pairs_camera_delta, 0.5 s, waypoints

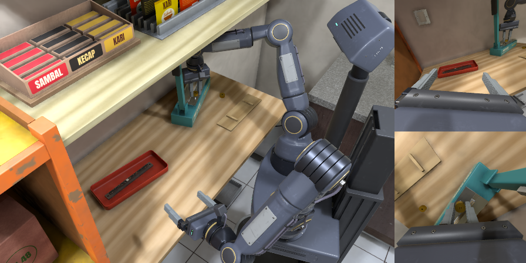R -8 -166 1442, 0 71 70, -92 27 -28, 24. L -36 206 996, -62 -45 65, 77 -20 60, 110. Base. Camera 998, 0 -71 -70

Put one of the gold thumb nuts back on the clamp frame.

R: position x=+0 y=+9 z=+9 grip=-9 | L: position x=+0 y=+0 z=+0 rotation rx=+0.0 ry=+0.0 rz=+0.0 | base forward=+0 left=+0 turn_left=+0.0
